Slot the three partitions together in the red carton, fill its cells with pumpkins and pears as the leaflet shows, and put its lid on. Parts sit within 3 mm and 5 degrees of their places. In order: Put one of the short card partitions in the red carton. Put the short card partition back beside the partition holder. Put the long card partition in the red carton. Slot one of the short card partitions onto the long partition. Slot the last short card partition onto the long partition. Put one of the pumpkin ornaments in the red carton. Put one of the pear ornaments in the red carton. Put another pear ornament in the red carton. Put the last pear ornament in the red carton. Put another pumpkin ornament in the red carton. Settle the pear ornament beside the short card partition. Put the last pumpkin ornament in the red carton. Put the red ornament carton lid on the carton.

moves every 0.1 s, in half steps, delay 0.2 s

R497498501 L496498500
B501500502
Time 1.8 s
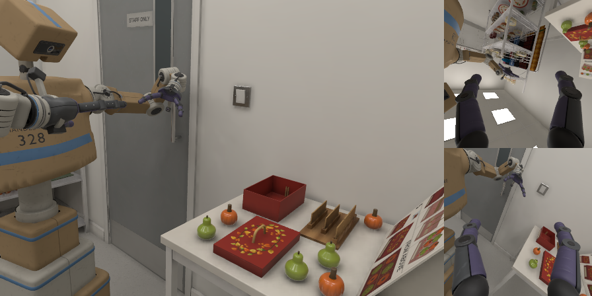C515 R428532417527515595591462480126t500426646i500574647e354544349 L448539514487535407597526496126t500575646i500426647e418547607

B503499508
B506498516
B508496525
B511495533
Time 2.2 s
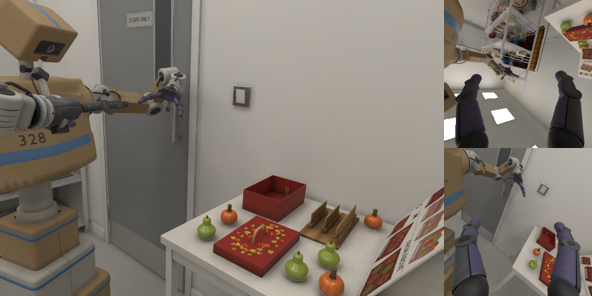C515 R430532418525515596591463482126t500426646i500574647e356544348 L448539515489535407597526498126t500575646i500426647e418547607

B514495541
L497498501 B517494548
B520493554
B522492561
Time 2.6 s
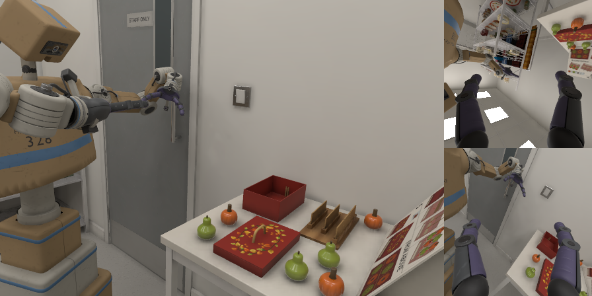C515 R443532424513515598592463493126t500426646i500574647e379544346 L448539523500535406596526510126t500575646i500426647e406547611

B524492567
B525492571
B527491576
B528490580
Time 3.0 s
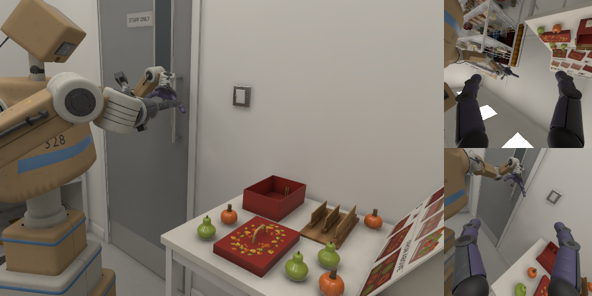C515 R461532437494515599592463511126t500426646i500574647e413544349 L447539536519535408592526528126t500575646i500426647e389547613

B530490582
B531490584
B531490586
B530490586
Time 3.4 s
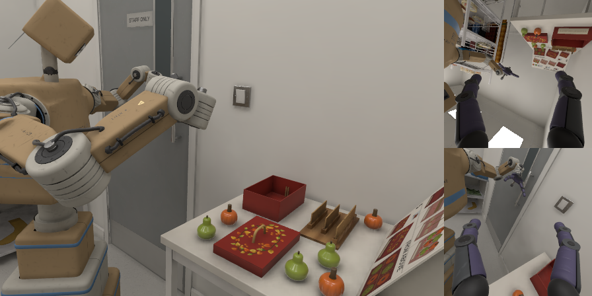C515 R479532458471515594587463533126t500426646i500574647e454544361 L442539550540535415583526550126t500575646i500426647e367547612

B530490586
B530491584
B529491579
B528491578
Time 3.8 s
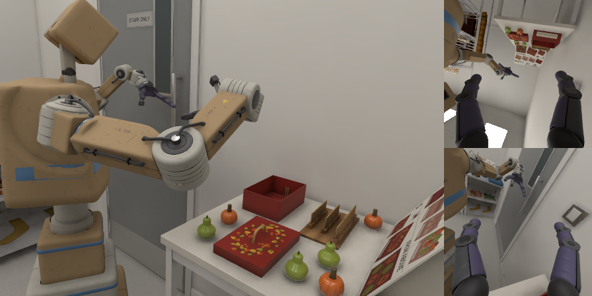C515 R491532483448515584576463553126t500426646i500574647e491544383 L433539564560535428568526568126t500575646i500426647e345547605

B526491573
B524492568
B522492561
B520493555
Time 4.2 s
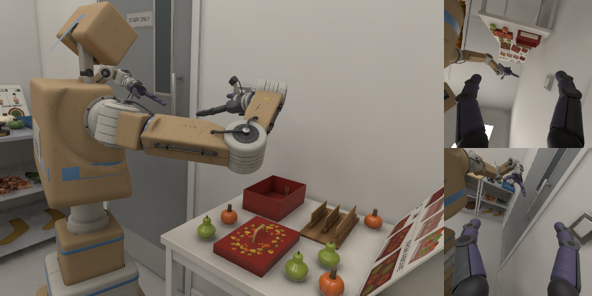C515 R497532505433515573564463567126t500426646i500574647e513544403 L424539573573535441554526580126t500575646i500426647e332547597

B517494549
B514495542
B512495535
B509497525
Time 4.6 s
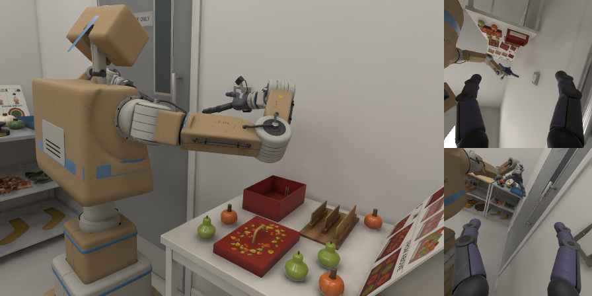C515 R498532523422515561553463576126t500426646i500574647e531544426 L416539578581535453540526588126t500575646i500426647e320547588

B506498518
B503499509
hold
hold
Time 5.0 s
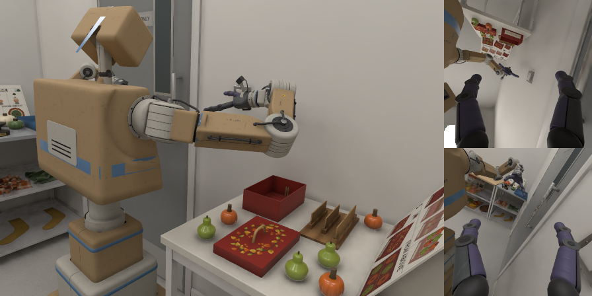C515 R498532531418515556547463580126t500426646i500574647e539544440 L412539581584535458534526590126t500575646i500426647e314547582

hold
hold
R499496497 L499496497
R499486497e498496512 L498486496e495482497
R498468496e496486523 L498470496e490460494
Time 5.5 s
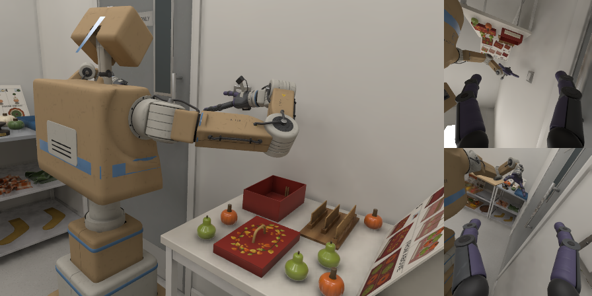C515 R498532531418515556547463580126t500426646i500574647e539544440 L412539581584535458534526590126t500575646i500426647e314547582

R498454496e494474527 L498454495e490444494
R499448497e494466527 L498448496e491440495
R499456497e494468522 L498456496e493448496
R499462497e494470519 L499462497e494454494
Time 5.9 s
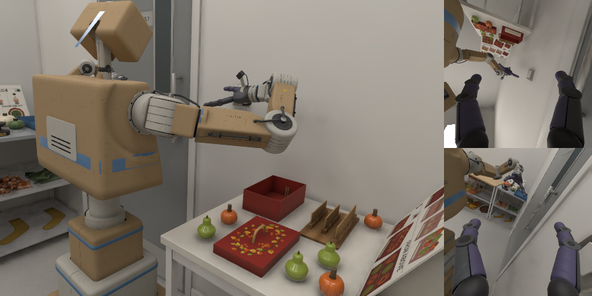C515 R498525531418515556548462580126t500426646i500574647e538539444 L412532580584535458534526590126t500575646i500426647e312537581

R499476497e494478515 L500476496e496466495
R499490497e496492511 L498490496e498482495
L498500496
hold
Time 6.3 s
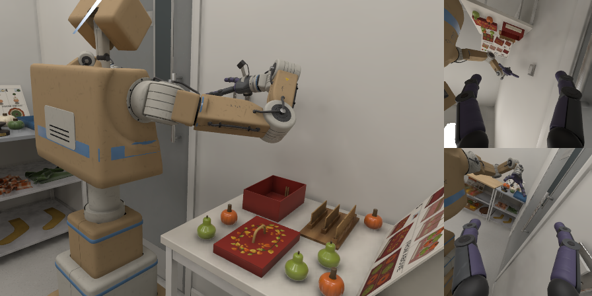C515 R498519531418515556548462580126t500426646i500574647e537535447 L412526581584535458534526590126t500575646i500426647e311529580

hold
hold
R507504488501496489500t500512500i500488500
R518512480501490478500e508438491
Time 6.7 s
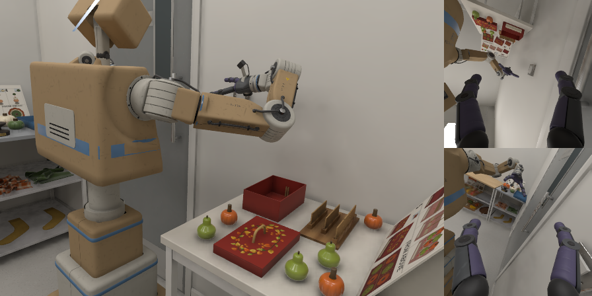C515 R498519531418515556547463580126t500426646i500574647e537535447 L412526581584535458534526590126t500575646i500426647e311530580

R535520471500486463500t500511499i500489499e505398487
R546526464502482453500t500507499i500490499e496370491
R549528459501480450500t500506500i500489500e485370503
R550528457500480447500t500505500i500488500e471374515
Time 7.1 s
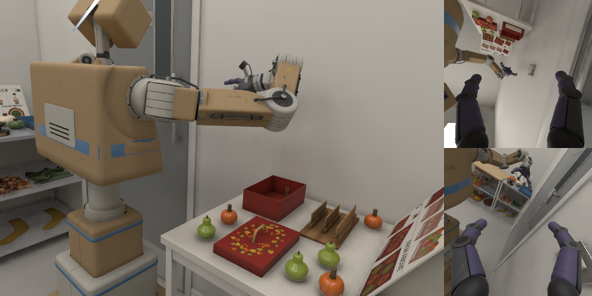C515 R502523528418527551536456582107t500438646i500561647e538524445 L412526581584535458534526590126t500575646i500426647e311530580

R552530456499480444500t500506500i500488500e460380518
R559536453500478440500t500507500i500488500e455390507
R562540448500478440500t500508500i500488500e458410492
R562542443499478442500t500508500i500488500e467436486
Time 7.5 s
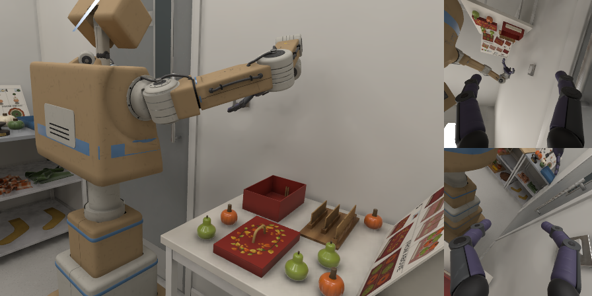C515 R515531518429559539501446584083t500446646i500546647e531494445 L412526581584535458534526590126t500575646i500426647e311530580

R565544443499478444500t500508500i500488500e476456482
R564546444498478446500t500508500i500488500
R563546446499480449500t500508500i500488500
R562546448499482453500t500511500i500488500
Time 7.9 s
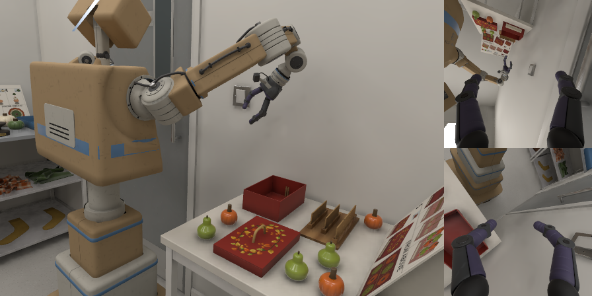C515 R528540509449580531471450582062t500455646i500534647e527485441 L412526581584535458534526590126t500575646i500426647e311529580

R563546446500484456500t500512500i500495500
R563544446500484459500t500512500i500495500
R563544446500486463500t500512500e511524460
R565546447499488465500t500502499i500495498e516536459
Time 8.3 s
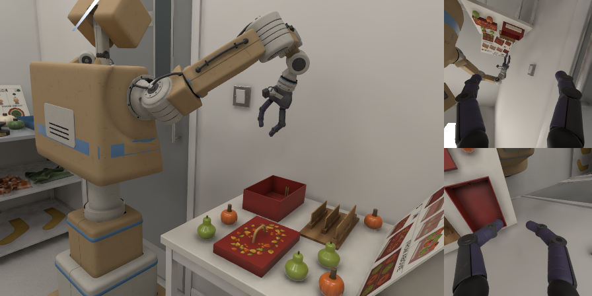C515 R543550497474593527446463576037t500468646i500521647e527484432 L412526581584535458534526590126t500575646i500426647e311529580

R565548447500488468500t500510496i500482493e516540459
R566546445501488470500t500504499i500495498e514540460
R566546445499490474500t500513497i500486495e513544461
R565546447500492475500t500500502i500509504e513546466
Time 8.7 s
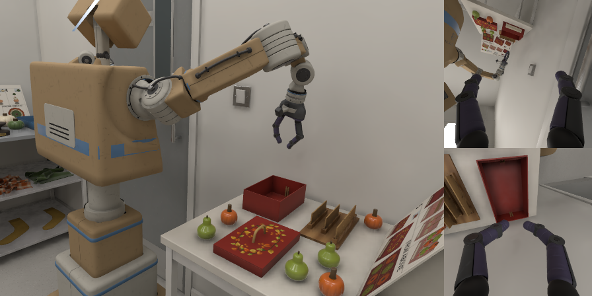C515 R557560487495596526431478569020t500478645i500514645e529491423 L412526581584535458534526590126t500575646i500426647e311529580

R566546445499494477500t500502500i500499500e510548466
R566546445499494481500t500495503i500511504e510552471
R566546445500494484500e508548477
R567546446501496487500e507546483
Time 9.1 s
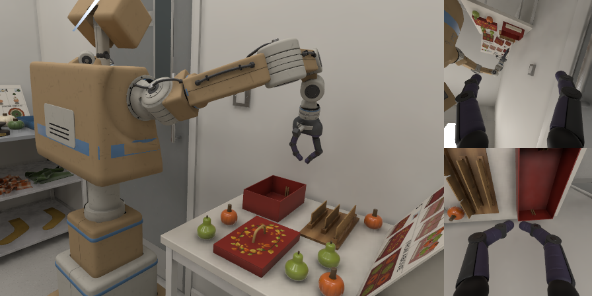C515 R572570476510596526424490564010t500484645i500511644e532500414 L412526580584535458534526590126t500575646i500426647e311529580

R567546446500498488500t500499500e506540490
R566546448499498490500e507534499
R563542450499498493500e508528509
R560540451500500496500e511528520
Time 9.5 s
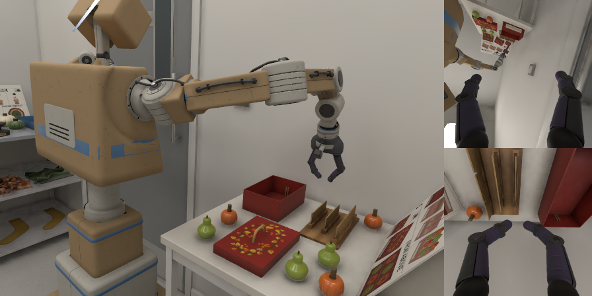C515 R586581464517595527421497561019t500481646i500517646e533510410 L412526580584535458534526590126t500575646i500426647e311529580

R550532460
R536522472
R520510486
hold
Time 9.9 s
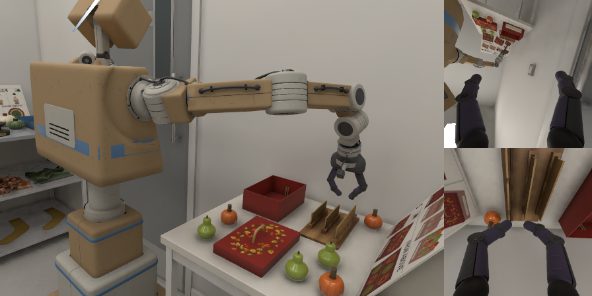C515 R600590454520594527420499561020t500481646i500517646e536516416 L412526580584535458534526590126t500575646i500426647e311529580

R498498499
hold
R497496501501500498500
hold
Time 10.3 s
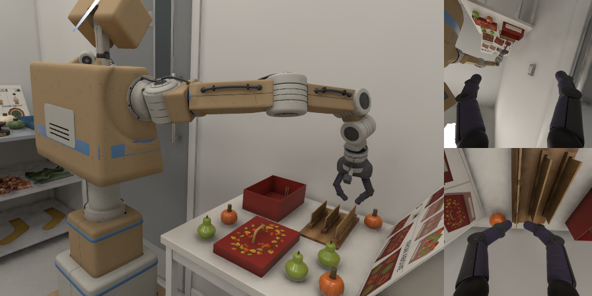C515 R602591453520594527421500561020t500481646i500517646e536516417 L412526580584535458534526590126t500575646i500426647e311529580

R496498500
R484498505
R469498510
R451496518
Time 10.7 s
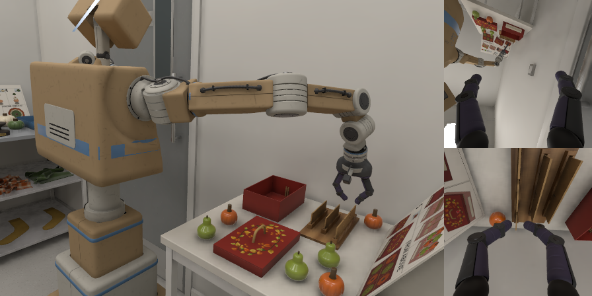C515 R602591453521594527421500561020t500481646i500517646e536516416 L412526580584535458534526590126t500575646i500426647e311529580

R438496524500502500500
R434498527
R438498524
R450498520
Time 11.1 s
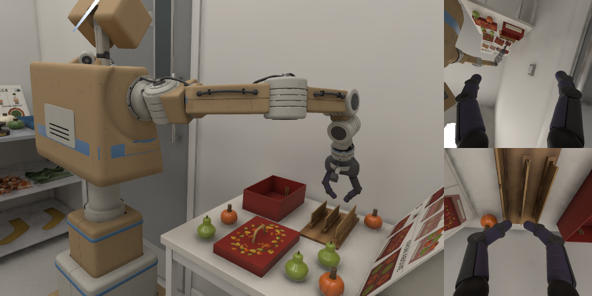C515 R593591456521594527421500561020t500481646i500517646e534517408 L412526580584535458534526590126t500575646i500426647e311529580

R465498513
R483498506
R495498502500500500500
hold
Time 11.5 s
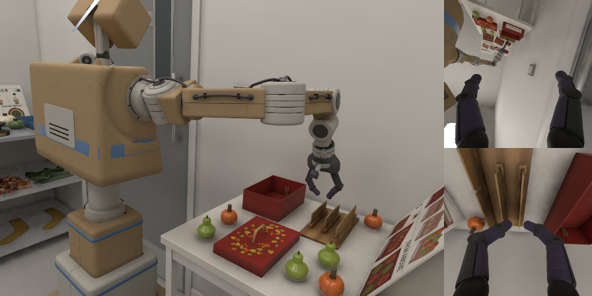C515 R582592461522594527421500562020t500481646i500517646e532519403 L412526580584535458534526590126t500575646i500426647e311529580

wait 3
R497496498
R497494498
hold
hold
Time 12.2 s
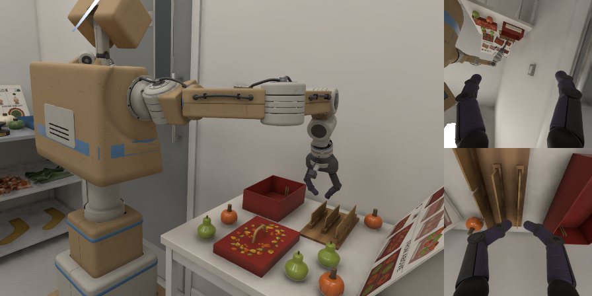C515 R582592461522594527421501562020t500481646i500517646e532519403 L412526580584535458534526590126t500575646i500426647e311529580

R498500499
R498516499
R498534499
R498542499502500501500
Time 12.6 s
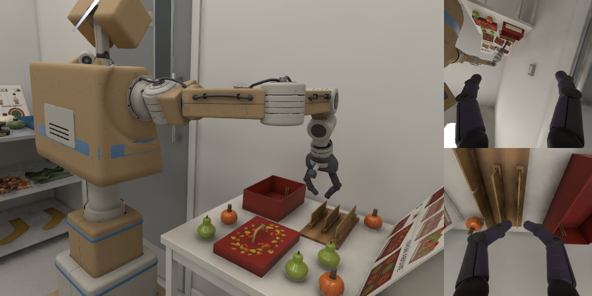C515 R582593461522594527421501562020t500481646i500517646e532519403 L412526580584535458534526590126t500575646i500426647e311529580

R499544497t500505500i500495500
R499542497
R498534499t500505500i500495500
R498518499t500505500i500495500
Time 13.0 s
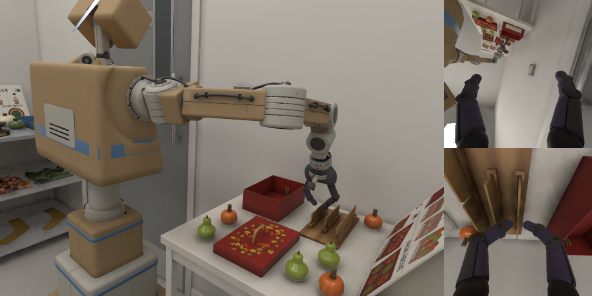C515 R582603461521594527421500562013t500485646i500514647e532522404 L412526580584535458534526590126t500575646i500426647e311529580

Rt500505500i500495500
R497496498t500505500i500495500
Rt500505500i500495500
Rt500503500i500497500
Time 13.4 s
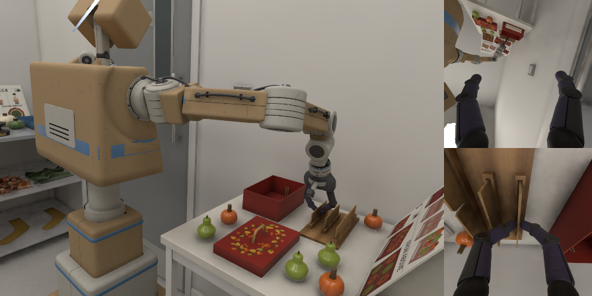C515 R582605461521594527421500562002t500491646i500509647e532522404 L412526580584535458534526590126t500575646i500426647e311529580

Rt500504497i500492496
R498494499t500508495i500485492
R498478499t500512493i500481489
R498458499i500483491
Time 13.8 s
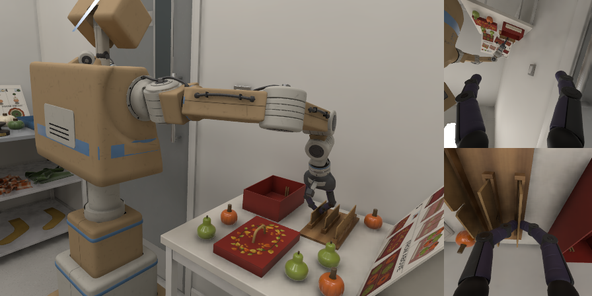C515 R582605461521594527421500562000t500492645i500507646e532522404 L412526580584535458534526590126t500575646i500426647e311529580

R498436499
R496420502
R487416511499496502500
R475424525499494502500
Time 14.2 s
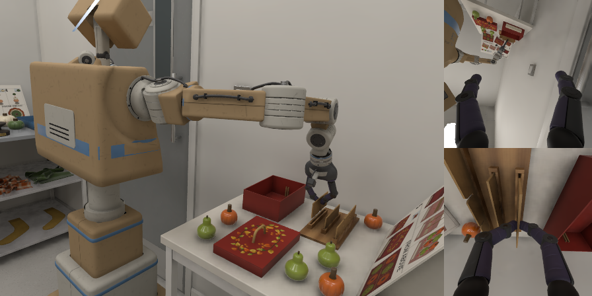C515 R582593461521594528421500562000t500493645i500507646e531520402 L412526580584535458534526590126t500575646i500426647e311529580

R454452545499488502500
R433476565501482503500e508480523
R425492572501480503500e509480526
R424496574502480504500
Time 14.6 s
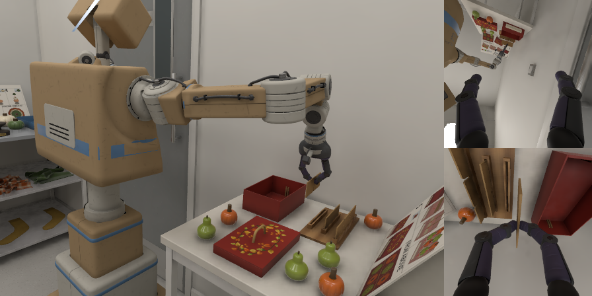C515 R573583470518594529417499555000t500493645i500507646e532516405 L412526580584535458534526590126t500575646i500426647e311529580

R426498570502482504500
R430500566502482504500
R446498550502486504500
R462498534501490503500
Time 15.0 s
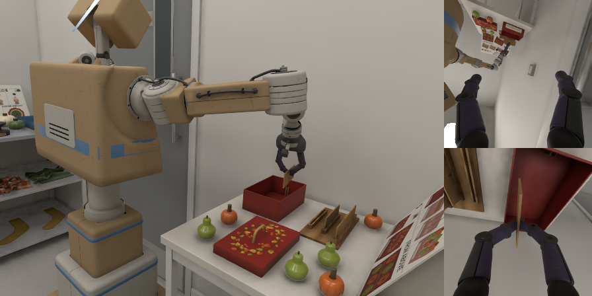C515 R558583485513594532410497543000t500493645i500507646e534513412 L412526581584535458534526590126t500575646i500426647e311529580

R481498517
R493498505502498501500
hold
hold
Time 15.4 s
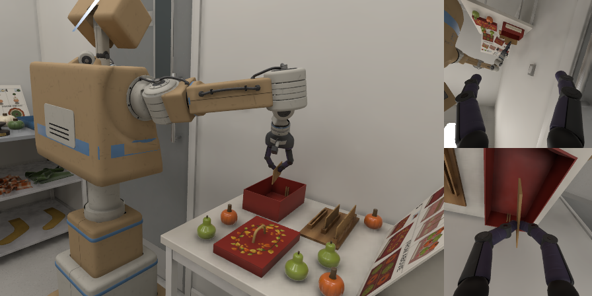C515 R553583490510594533408496539000t500493645i500507646e535512415 L412526581584535458534526590126t500575646i500426647e311529580

R499498497
hold
R499498497
R500498496
hold
R499498497
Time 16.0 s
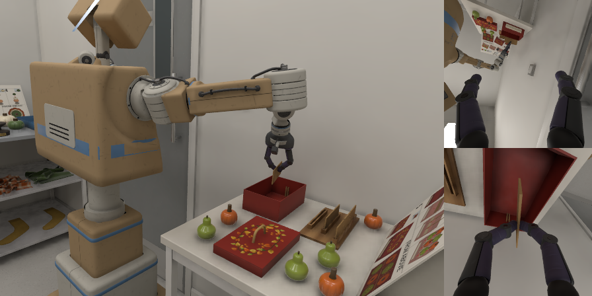C515 R553583490510594533408496539000t500493645i500507646e535513415 L412526581584535458534526590126t500575646i500426647e311529580

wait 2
R498502496503500499500
R497506494508502498500
R498510492512502495500
R499510490513502494500
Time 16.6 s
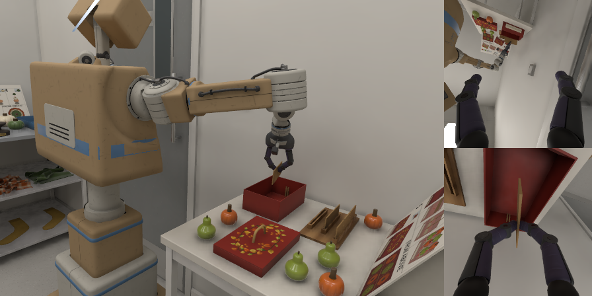C515 R553583490510594534408496539000t500493645i500507646e535513414 L412526581584535458534526590126t500575646i500426647e311529580

R496508491512502495500
R495508493511502497500
R498518495505502498500
R499528497503504499500
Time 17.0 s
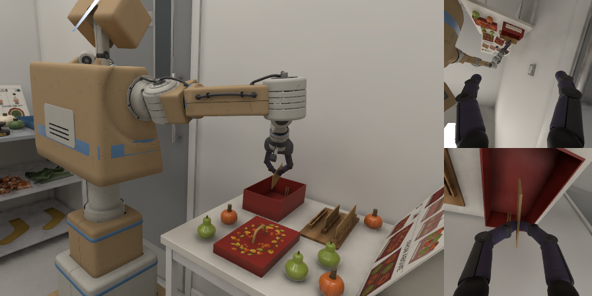C515 R552586488514590542409495541000t500493645i500507646e533518406 L412526580584535458534526590126t500575646i500426647e311529580

R498524499500514500500
R498516499500526500500
R496512500500532500500
R496512500500530500500
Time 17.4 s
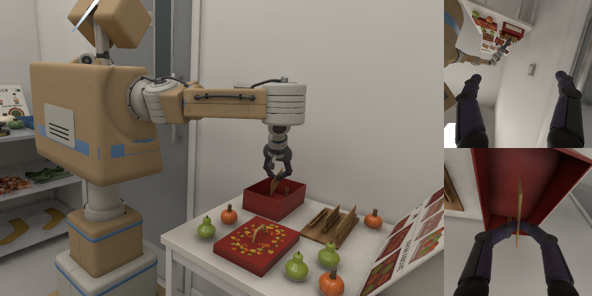C515 R553591488517589543411495545000t500493645i500507646e533519406 L412526580584535458534526590126t500575646i500426647e311529580

R498516499500518500500
R499522497e503496511
R499526497500502500500e504502509
R499522497e503506506
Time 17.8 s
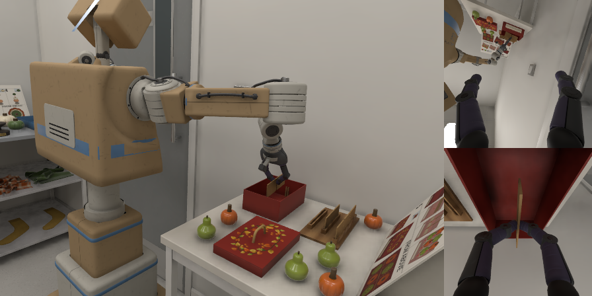C515 R552594488524589539421495561000t500493645i500507646e534520409 L412526581584535458534526590126t500575646i500426647e311529580

R499514497
hold
R498498499
hold
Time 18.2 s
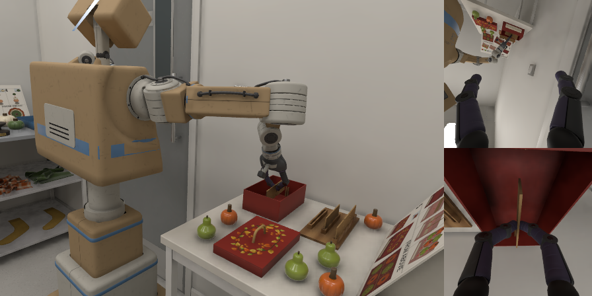C515 R553599488525589538422495562000t500493645i500507646e534520409 L412526581584535458534526590126t500575646i500426647e311529579

hold
hold
R498496499
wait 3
R498508499501500498500
R498518499
R499524497
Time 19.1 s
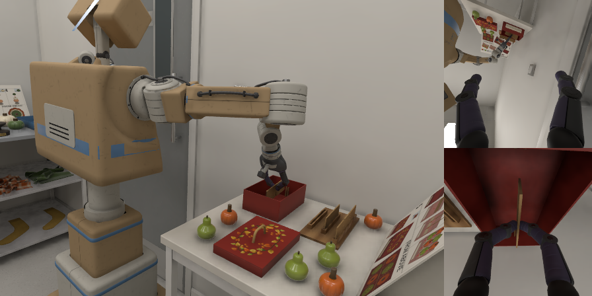C515 R552599488525589538422495562000t500493645i500507646e534520410 L412526581584535458534526590126t500575646i500426647e311529579

R499524497
R499518497
R499514497t500509496i500487494
Rt500503499i500495498
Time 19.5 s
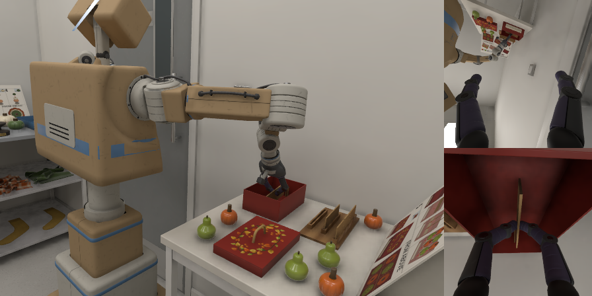C515 R552605488525589538422495562000t500493645i500507646e535522410 L412526581584535458534526590126t500575646i500426647e311529579

Rt500499500i500501500
R498498499t500497500i500503500
Rt500495500i500505500
hold
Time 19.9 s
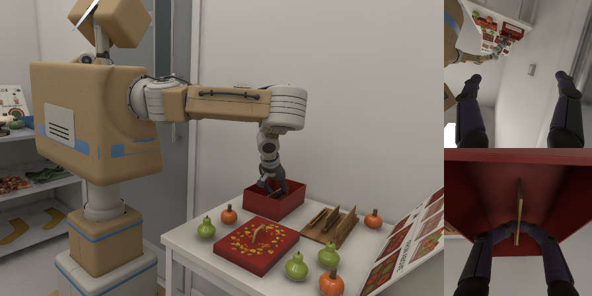C515 R552606488525589539422495562001t500491645i500508646e535523410 L412526581584535458534526590126t500575646i500426647e311529579

Ri500504500
Rt500498500
Ri500502500
hold
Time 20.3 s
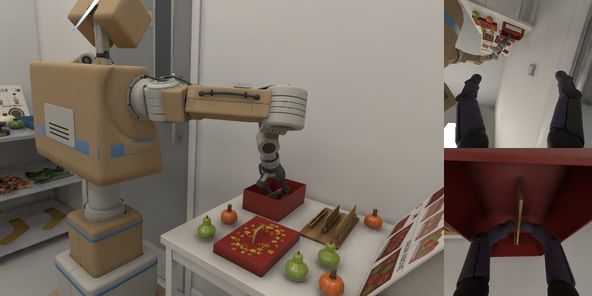C515 R552606488525589539422495562010t500487645i500513646e535523411 L412526581584535458534526590126t500575646i500426647e311529579

hold
hold
Rt500504501i500496501
hold
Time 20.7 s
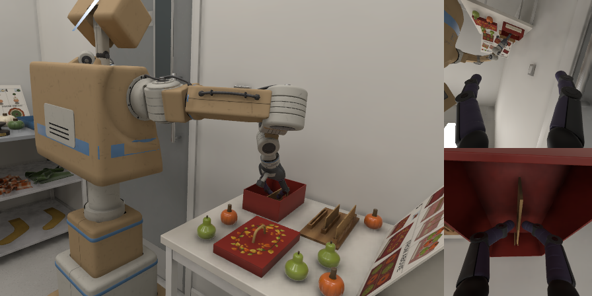C515 R552606488525589539422495562012t500486645i500514646e535523410 L412526581584535458534526590126t500575646i500426647e311529579

Rt500504500i500495500
Rt500506500i500494500
Ri500494500
Rt500503500i500497500
